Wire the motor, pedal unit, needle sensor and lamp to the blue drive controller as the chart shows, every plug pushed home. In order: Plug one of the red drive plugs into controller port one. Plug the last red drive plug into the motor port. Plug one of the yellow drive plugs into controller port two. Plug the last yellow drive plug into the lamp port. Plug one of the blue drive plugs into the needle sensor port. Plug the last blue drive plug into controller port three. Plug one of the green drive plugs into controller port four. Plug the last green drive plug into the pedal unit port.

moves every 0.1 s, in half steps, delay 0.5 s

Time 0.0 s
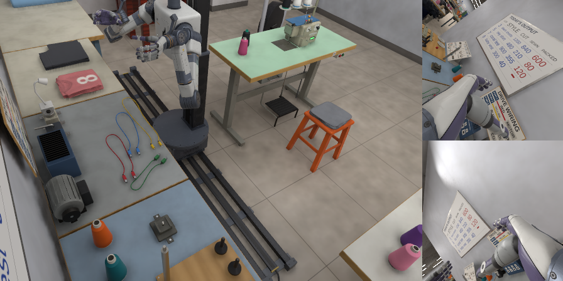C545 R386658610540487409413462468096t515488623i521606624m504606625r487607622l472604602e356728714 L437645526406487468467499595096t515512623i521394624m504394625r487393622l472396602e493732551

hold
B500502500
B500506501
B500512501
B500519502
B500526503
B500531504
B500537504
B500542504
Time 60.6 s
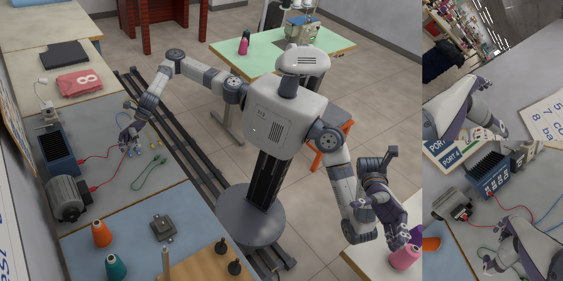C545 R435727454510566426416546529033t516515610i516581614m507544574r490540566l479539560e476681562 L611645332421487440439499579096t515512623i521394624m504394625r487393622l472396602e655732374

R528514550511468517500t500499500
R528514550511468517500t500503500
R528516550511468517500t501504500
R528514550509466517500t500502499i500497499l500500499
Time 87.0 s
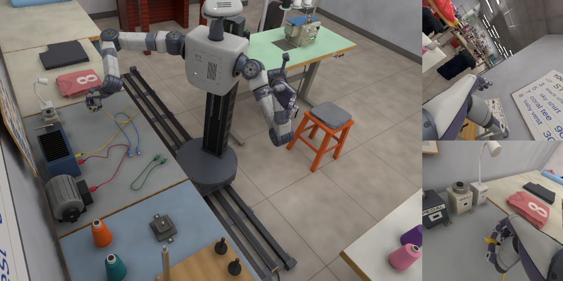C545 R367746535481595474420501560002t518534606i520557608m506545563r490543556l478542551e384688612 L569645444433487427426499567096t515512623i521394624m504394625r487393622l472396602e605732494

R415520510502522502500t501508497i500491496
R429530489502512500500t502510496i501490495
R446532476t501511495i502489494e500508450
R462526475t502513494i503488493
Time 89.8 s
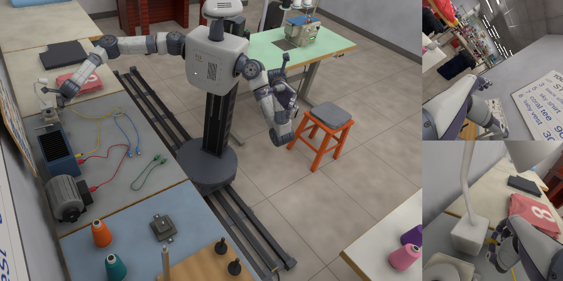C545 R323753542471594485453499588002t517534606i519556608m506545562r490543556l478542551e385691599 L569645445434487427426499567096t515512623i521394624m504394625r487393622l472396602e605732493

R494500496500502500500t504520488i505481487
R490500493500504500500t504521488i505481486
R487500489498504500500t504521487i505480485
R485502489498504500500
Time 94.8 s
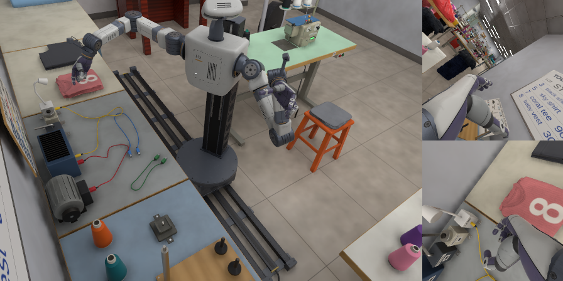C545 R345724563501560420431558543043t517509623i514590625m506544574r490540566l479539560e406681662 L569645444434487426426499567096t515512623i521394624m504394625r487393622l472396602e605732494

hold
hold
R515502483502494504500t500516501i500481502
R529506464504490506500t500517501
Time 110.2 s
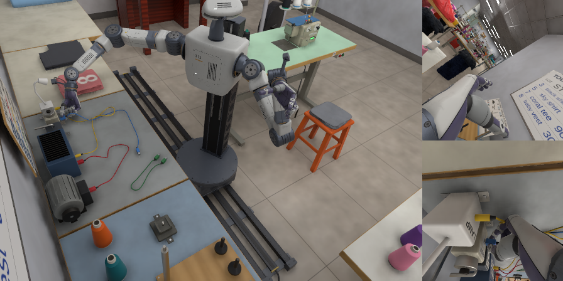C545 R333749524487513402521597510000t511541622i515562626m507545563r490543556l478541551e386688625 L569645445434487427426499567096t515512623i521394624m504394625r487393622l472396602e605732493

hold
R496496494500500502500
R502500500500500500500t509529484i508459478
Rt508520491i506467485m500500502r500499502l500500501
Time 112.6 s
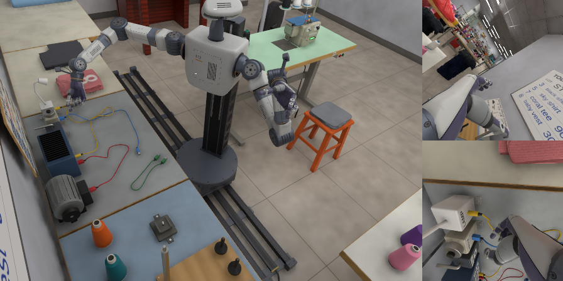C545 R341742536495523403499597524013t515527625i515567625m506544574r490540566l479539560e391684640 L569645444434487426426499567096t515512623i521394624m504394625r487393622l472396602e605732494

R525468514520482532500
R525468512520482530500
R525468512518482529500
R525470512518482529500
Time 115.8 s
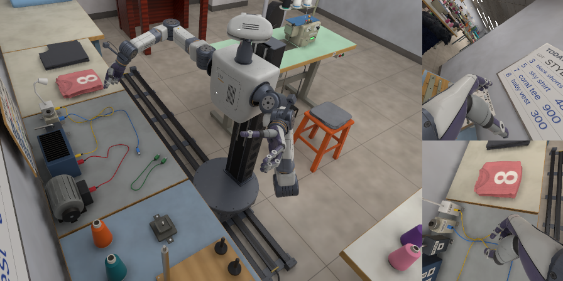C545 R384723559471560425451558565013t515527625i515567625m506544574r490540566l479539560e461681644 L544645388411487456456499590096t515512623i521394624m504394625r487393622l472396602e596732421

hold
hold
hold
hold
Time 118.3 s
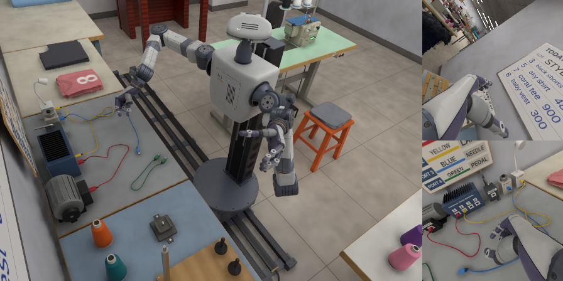C545 R416731514511564424403523505013t515527625i515567625m506544574r490540566l479539560e446685631 L544645388411487456455499590096t515512623i521394624m504394625r487393622l472396602e596732421

R543530435503468516500
R534554452503476510500e478520450
R518570475502486506500
R507568490
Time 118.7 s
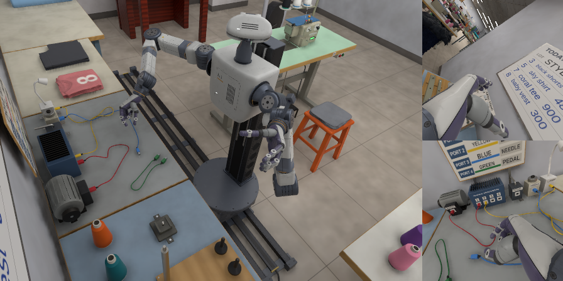C545 R426734500521568430402511481013t515527625i515567625m506544574r490540566l479539560e439687621 L544645388411487456455499590096t515512623i521394624m504394625r487393622l472396602e596732421

R502550500
R500526500
hold
hold
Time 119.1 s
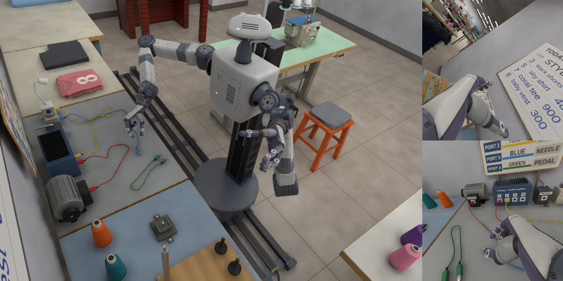C545 R434740487528573437408501460013t515527625i515567625m506544574r490540566l479539560e433692609 L544645388411487456455499590096t515512623i521394624m504394625r487393622l472396602e596732421

hold
hold
R494510494
R489522485500498500500
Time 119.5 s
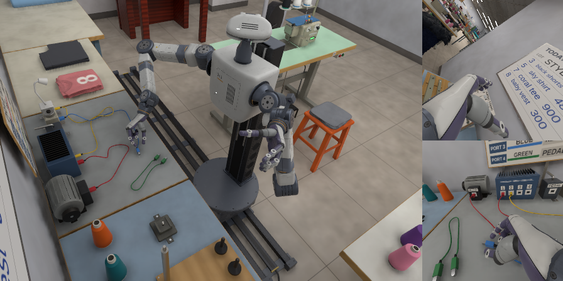C545 R435751486529573438409500458013t515527625i515567625m506544574r490540566l479539560e432697606 L544645388411487456456499590096t515512623i521394624m504394625r487393622l472396602e596732421

R489530485
R491530489500498500500
R494526496
R498520500
R500512500
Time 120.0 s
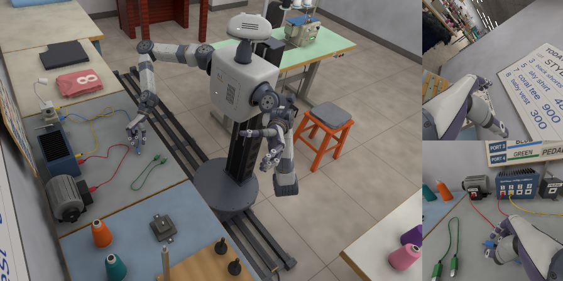C545 R435751486528573438409500458013t515527625i515567625m506544574r490540566l479539560e432697606 L544645388411487456456499590096t515512623i521394624m504394625r487393622l472396602e596732421

hold
hold
Rt500505499i500496500
hold
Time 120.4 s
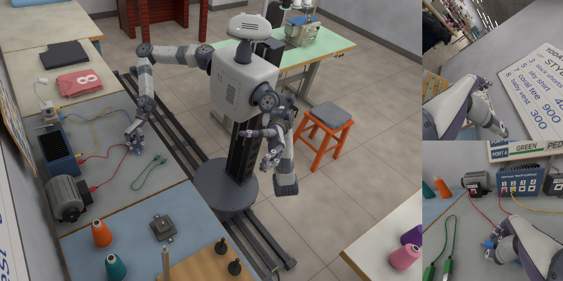C545 R433758484530573438410500457013t515527625i515567625m506544574r490540566l479539560e432700603 L544645388411487456456499590096t515512623i521394624m504394625r487393622l472396602e596732421

R500500500t499505500i500496500
Rt499503500i500496500
Rt499503500i500496500
Rt499504500i500495500
Rt500504500i501495500
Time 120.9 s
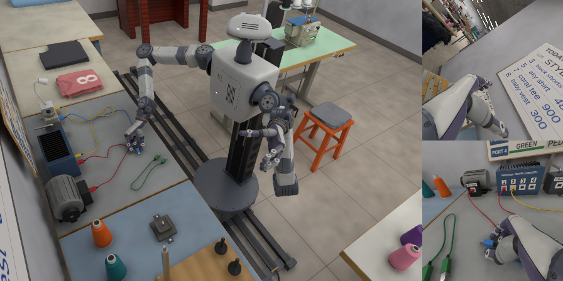C545 R433759484529573438410500457010t516529624i515565625m506544574r490540566l479539560e432701603 L544645388411487456456499590096t515512623i521394624m504394625r487393622l472396602e596732421

Rt500501500i500499500
Rt500507497i501493497m500500499r500500499l500500499
Rt501512495i502488495m500500497r500500497l500500497
R500498500t500507498i501493498l501500497
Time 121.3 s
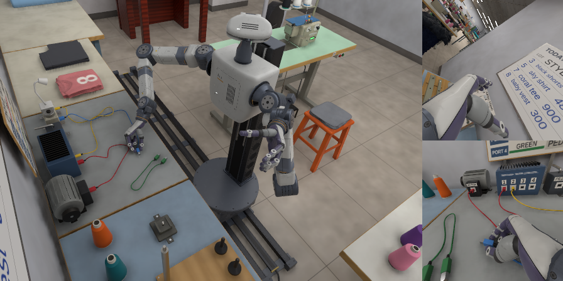C545 R433759484529573438410500457004t515533624i516560625m506544574r490540566l479539560e432701603 L544645388411487456456499590096t515512623i521394624m504394625r487393622l472396602e596732421

R500488500m500500497r500500497
R500474500m500500497r500500497l501501498
R500456500t501507498m500500497l500500498e496472504
R500444500m500500497r500500497l500500498e496466504
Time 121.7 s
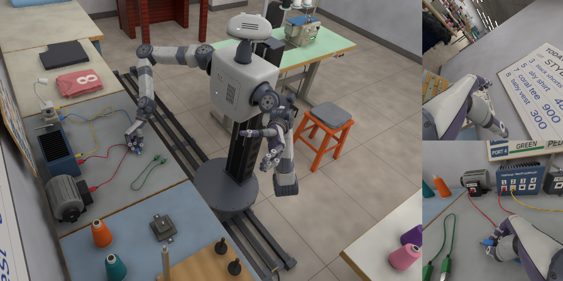C545 R433758484529573438410500457003t515534625i516559626m506544574r490540566l479539560e432701603 L544645388411487456456499590096t515512623i521394624m504394625r487393622l472396602e596732421

R500442500m500500497r500500497l500500498e496464506
R500448500
R500466500m500500497r500501498l500501498
hold
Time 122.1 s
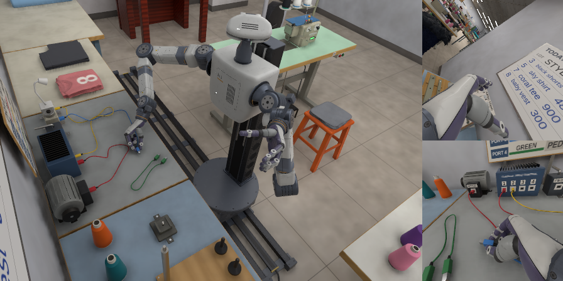C545 R433755484529573438410500457002t515534624i516558625m506544570r490540562l479540556e432698604 L544645388411487456456499590096t515512623i521394624m504394625r487393622l472396602e596732421

hold
Rm500500499r499501499l500501499
hold
R496500500500502496500
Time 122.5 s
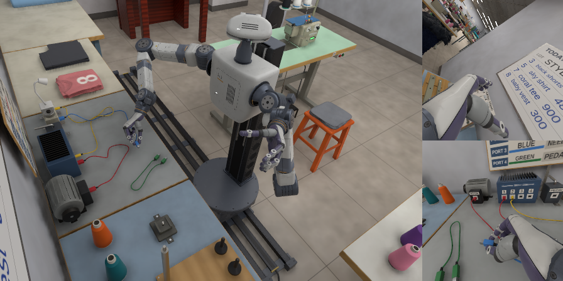C545 R433745484529573438410500457002t515535624i516558626m506544567r490540559l479540554e431693604 L544645388411487456456499590096t515512623i521394624m504394625r487393622l472396602e596732421

R486500499499508488500
R480500500495514482500
R476500500496516478500
R474502502496518476500
R468500502494520471500
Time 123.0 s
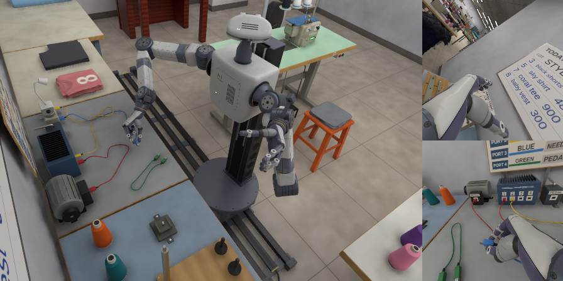C545 R433744484529573438410500457002t515535624i516558626m506544564r490542557l478541552e431692605 L544645388411487456456499590096t515512623i521394624m504394625r487393622l472396602e596732421

R466502501492522467500
R464500501492524467500
R466502501494524467500
R466502501494524467500
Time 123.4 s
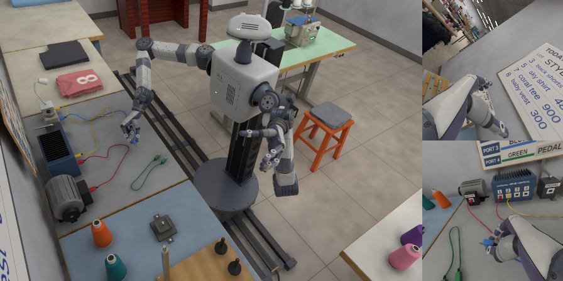C545 R430744484532568435407509464002t515535624i516558626m506544564r490542557l478542552e431692605 L544645388411487456456499590096t515512623i521394624m504394625r487393622l472396602e596732421

R466502501494524467500
R466502501494524467500
R468502502494524467500
R468502502492524467500
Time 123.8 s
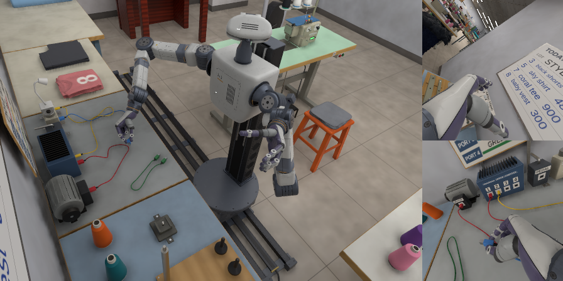C545 R423743483535556425407530479002t515535624i516558626m506544564r490542557l478542552e432693606 L544645388411487456456499590096t515512623i521394624m504394625r487393622l472396602e596732421

R468502502492524467500e498494498
R468502502492524467500
R466500501494524467500
R468500500494522467500
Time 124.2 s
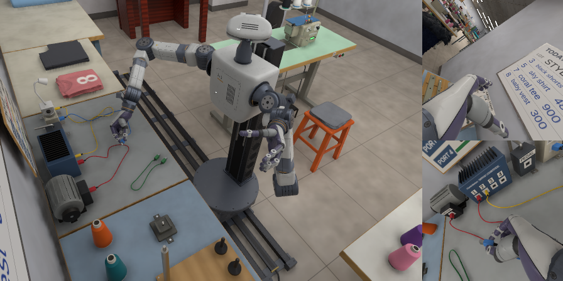C545 R417743483534547418413548491002t515535624i516558626m506544564r490542557l478542552e431693605 L544645388411487456456499590096t515512623i521394624m504394625r487393622l472396602e596732421

R468500500494522467500
R468502500492522467500
R468502502493524465500t502506498r500501499
R468502502494524467500
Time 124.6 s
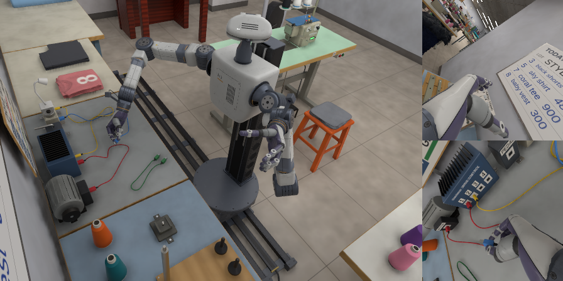C545 R410743483529535411425567501002t515535624i516558626m506544564r490542557l478542552e431693605 L544645388411487456456499590096t515512623i521394624m504394625r487393622l472396602e596732421

R468500500494524467500
R470500500494524467500
R470500500492524467500
R470500500492524467500
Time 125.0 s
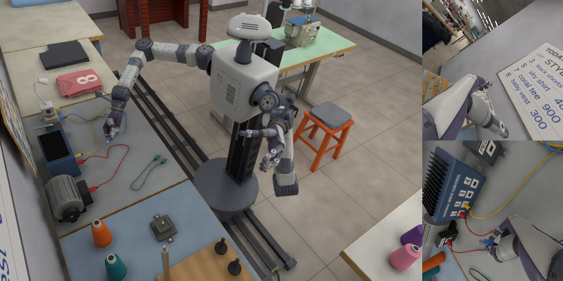C545 R403743483522525406444582508002t515535624i516558626m506544564r490542557l478542552e431693604 L544645388411487456456499590096t515512623i521394624m504394625r487393622l472396602e596732421

R468502500492524467500
R466500499495524465500
R462504495495522465500
R459508491494522467500
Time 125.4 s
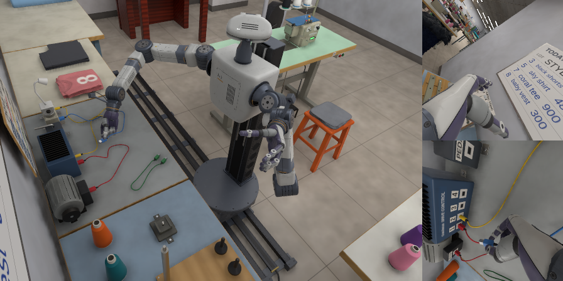C545 R395743483508516402469594512002t516534624i516558626m506544564r490542556l478542552e430695602 L544645388411487456456499590096t515512623i521394624m504394625r487393622l472396602e596732421

R453518484494520473500t500508498i501493497
R446528476495514482500t500509498i502491497m500500499e492516449
R448532472i501492497e492520441
R456528473500502498500
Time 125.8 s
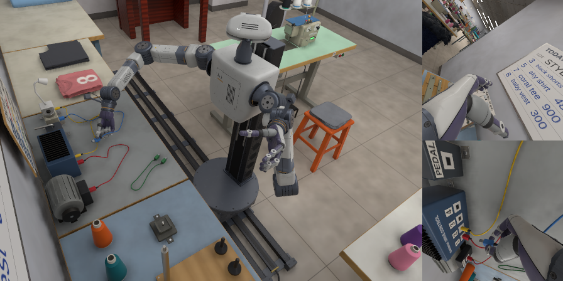C545 R389743483496511401491599511002t516534624i516558626m506544564r490542556l478542552e430696600 L544645388411487456456499590096t515512623i521394624m504394625r487393622l472396602e596732421

R471520482t501510497i501490497l500500499
R489508491500502500500t500507498i501492498
R496502500
Rt501508498l501500500
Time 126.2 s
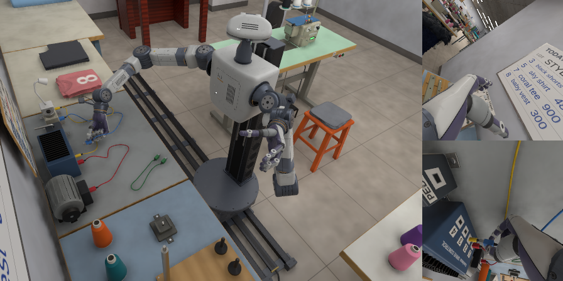C545 R379746480486508401511599507002t515535624i516558625m506544564r490542556l478542552e429699592 L544645388411487456455499590096t515512623i521394624m504394625r487393622l472396602e596732421

hold
hold
hold
R492498497
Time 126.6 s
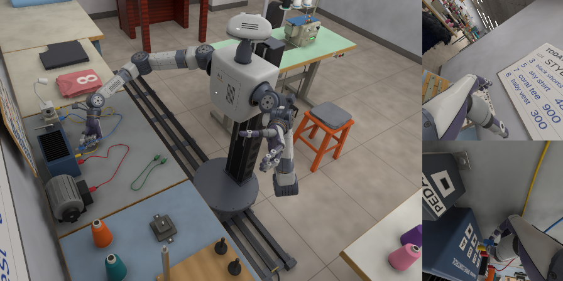C545 R373750476485509402512599507002t515535624i516558625m506544563r490542556l478542551e428702584 L544645388411487456455499590096t515512623i521394624m504394625r487393622l472396602e596732421

R486498495
R484500493
R488502495
R492500495
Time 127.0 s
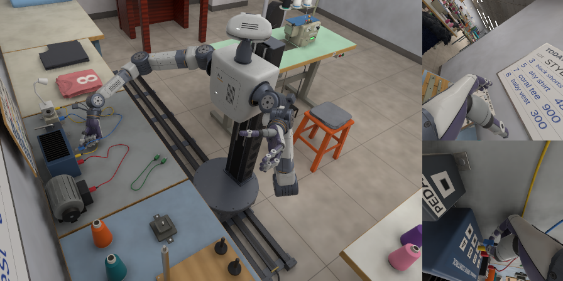C545 R373750476484509402512599507002t515535624i516559626m507544563r490543556l478542551e428702584 L544645388411487456456499590096t515512623i521394624m504394625r487393622l472396602e596732421

R494500496
R492498495
R492500495500500498500
R492498493502500496500t502509498i502490497
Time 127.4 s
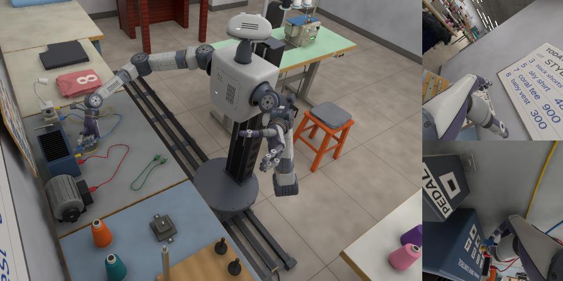C545 R370750475484509402512599507002t515535624i516559626m507544563r490543556l478542551e428703582 L544645388411487456456499590096t515512623i521394624m504394625r487393622l472396602e596732421

R492496493502500496500t502511497i502488496
R496496496502500496500t502509498i502490497
R498498498t502511497i502488496
Rt502512496i502486495
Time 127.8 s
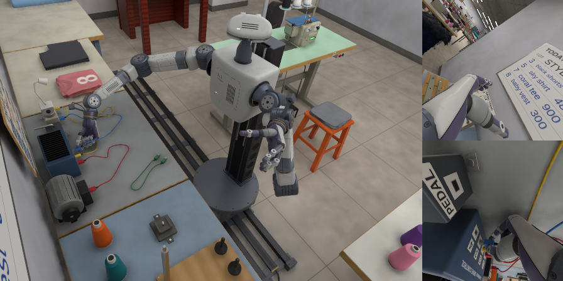C545 R369750475485509402512599507002t514535624i516559626m507544563r490543556l478542551e428703580 L544645388411487456456499590096t515512623i521394624m504394625r487393622l472396602e596732421

Rt502514495i502484494
Rt502516495i502483494m500501499
R498500498t503517494i504481493
R496500498
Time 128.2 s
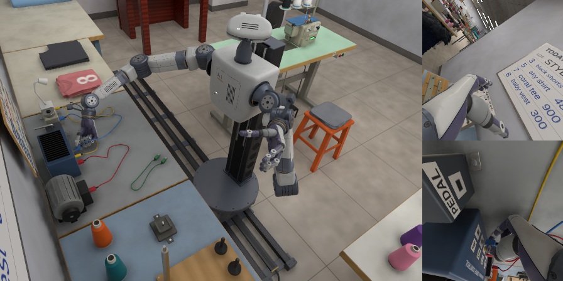C545 R369750474485510402515599508001t514536624i516559626m507544563r490543556l478542551e428703578 L544645388411487456456499590096t515512623i521394624m504394625r487393622l472396602e596732421

R496500496t503517494i503481493
hold
R496498496
hold
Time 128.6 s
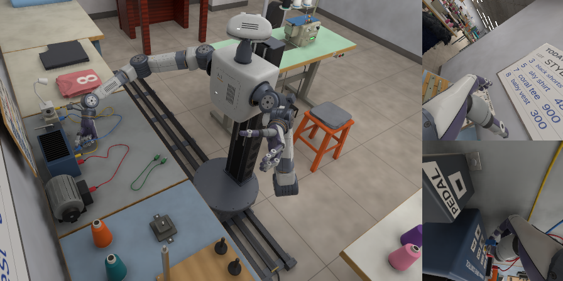C545 R369750474485511402515599508001t514536624i516559626m507545563r490543556l478542551e428703578 L544645388411487456456499590096t515512623i521394624m504394625r487393622l472396602e596732421

hold
R500500498
R504500500
hold
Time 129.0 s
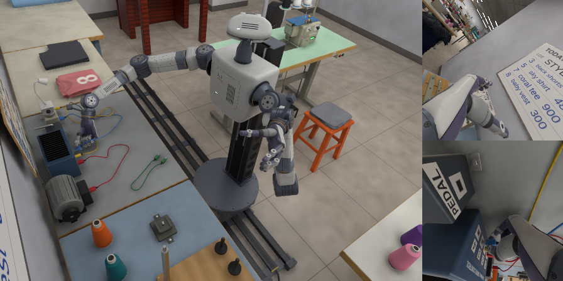C545 R368750474485511402515599508000t513537624i516559626m507545562r490543556l478542551e428703578 L544645388411487456456499590096t515512623i521394624m504394625r487393622l472396602e596732421

Rt503514495i503483494
Rt502509497i502488496r500501499
Rt503508498i502490497
Rt502508498m500500501
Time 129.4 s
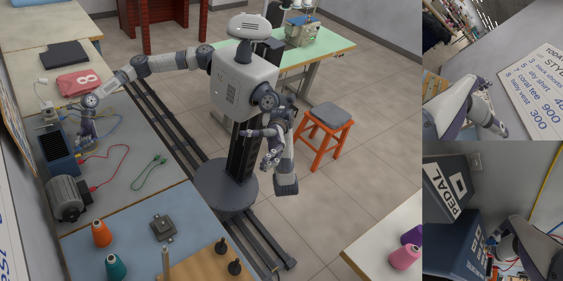C545 R368750474485510402515599508000t513537624i516559626m507545562r490543556l478542551e428703578 L544645388411487456456499590096t515512623i521394624m504394625r487393622l472396602e596732421

Rr500500501
R506500504500506500500
R510500507500512500500
R512500507500520500500
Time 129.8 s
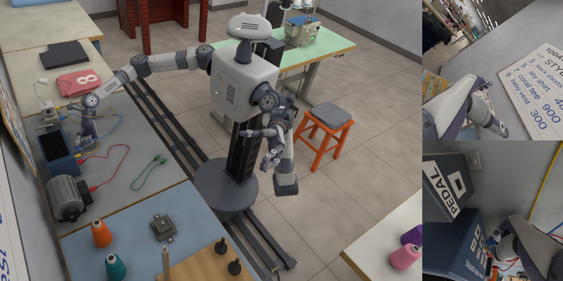C545 R369750474485510402515599508002t513536624i516559626m507545562r490543556l478542551e428703578 L544645388411487456456499590096t515512623i521394624m504394625r487393622l472396602e596732421

R510500505500524500500
R508500503498522500500
R504500500498516500500
hold
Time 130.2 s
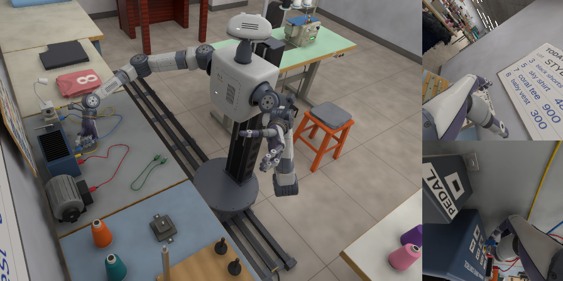C545 R369750475482511402515599508002t514535625i516558626m507545563r490543557l478542551e428703579 L544645388411487456456499590096t515512623i521394624m504394625r487393622l472396602e596732421

hold
R500500500
hold
hold
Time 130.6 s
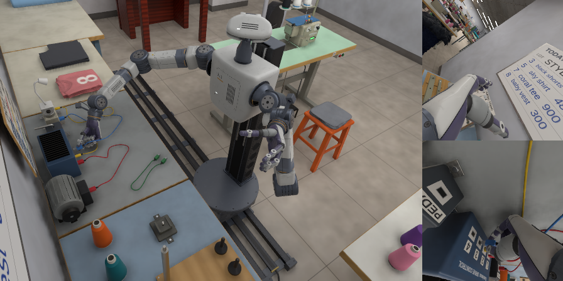C545 R370750476467510406516599505002t514535625i516558626m507545563r490543557l479542551e427699584 L544645388411487456456499590096t515512623i521394624m504394625r487393622l472396602e596732421

R500500498
R498502496500498498500
R496502494
R494500496
R494500496
R492500497
R492500495
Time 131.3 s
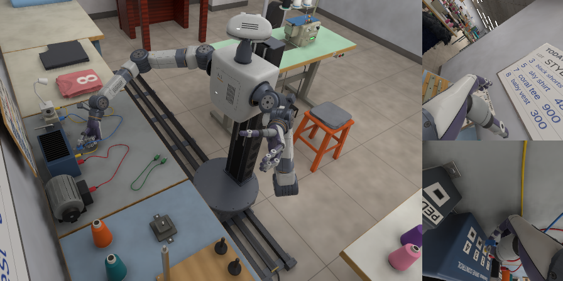C545 R370750476466510406516599505002t514535625i516558626m507545563r490543557l478542551e427699584 L544645388411487456456499590096t515512623i521394624m504394625r487393622l472396602e596732421

R494500496
R494498496500500498500
R494496496502500494500
Rt503510497i501489496
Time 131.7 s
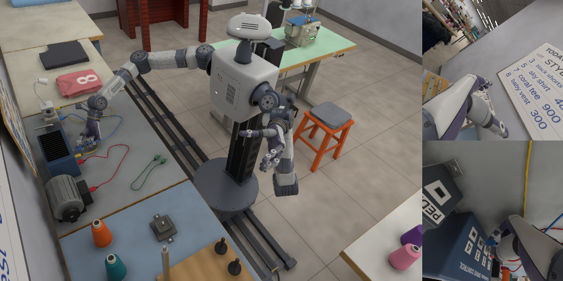C545 R369750474467510406517598505002t514535625i516558626m507545563r490543557l479542551e427700582 L544645388411487456456499590096t515512623i521394624m504394625r487393622l472396602e596732421

Rt503512497i501487496r500500499
Rt503513496i502486495
Rt504515495i503484494
Rt503517494i503482493
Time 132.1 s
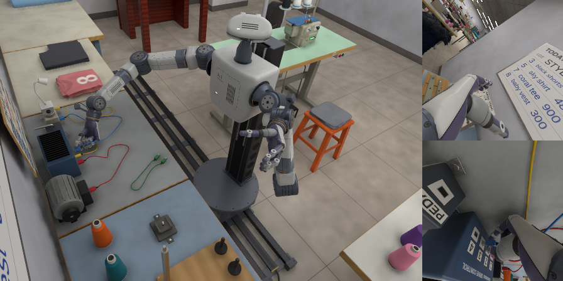C545 R368750474467511406518598505002t513535624i516558626m507545563r490543557l478542551e427700581 L544645388411487456456499590096t515512623i521394624m504394625r487393622l472396602e596732421

R494496496504500496500t505527489i505472487
R489492491509500487500t507538480i508462478
R483488487509500485500t508539479i509461477
R481490485i508461476
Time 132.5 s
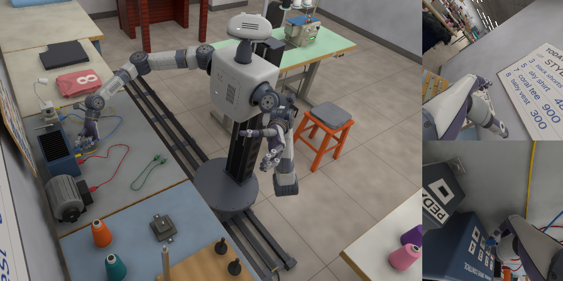C545 R368750474468512406520598506001t513536624i516558626m507545563r490543556l479542551e427700580 L544645388411487456456499590096t515512623i521394624m504394625r487393622l472396602e596732421

R479492484
R481492483t509535481
R481492483
R483492483
